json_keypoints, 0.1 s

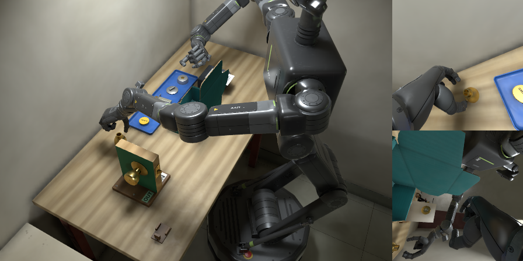R 350 -254 1034, 68 71 -19, -62 69 38, 29, tips 15 16 107, 16 78 107, 6 43 74, -10 41 66, -22 39 60. L 628 -61 889, 0 0 -100, -97 24 0, 54, tips 15 -13 124, 24 -81 125, 6 -81 125, -10 -41 66, -21 -39 60. Base. Camera 343 919 1939, -2 -67 -74, -100 3 0
{"right": {"points": [268.6, -338.9, 1056.6, 365.0, -270.6, 1024.5, 334.5, -236.5, 1043.3], "thumb": [15.2, 16.4, 106.7], "index": [15.9, 78.4, 107.3], "middle": [6.4, 43.3, 74.3], "ring": [-10.1, 40.6, 66.4], "little": [-21.7, 38.8, 59.8]}, "left": {"points": [627.9, -61.6, 1009.4, 592.4, -52.6, 889.4, 663.9, -70.2, 889.5], "thumb": [14.7, -12.5, 124.0], "index": [23.7, -81.4, 125.1], "middle": [6.0, -81.0, 125.3], "ring": [-10.1, -40.6, 66.4], "little": [-21.5, -39.2, 60.1]}, "base": [0.0, 0.0, 0.000]}

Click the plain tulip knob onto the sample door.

{"right": {"points": [268.7, -339.1, 1056.4, 365.3, -270.8, 1024.3, 334.6, -236.7, 1043.1], "thumb": [15.3, 16.2, 106.7], "index": [15.9, 78.4, 107.2], "middle": [6.4, 43.2, 73.6], "ring": [-10.2, 40.6, 65.9], "little": [-21.4, 38.8, 59.8]}, "left": {"points": [628.0, -62.9, 1003.1, 597.2, -55.2, 883.1, 659.2, -70.4, 883.2], "thumb": [14.7, -18.5, 124.0], "index": [23.7, -76.4, 125.1], "middle": [6.0, -76.0, 125.3], "ring": [-10.3, -40.7, 65.7], "little": [-21.4, -38.6, 59.7]}}
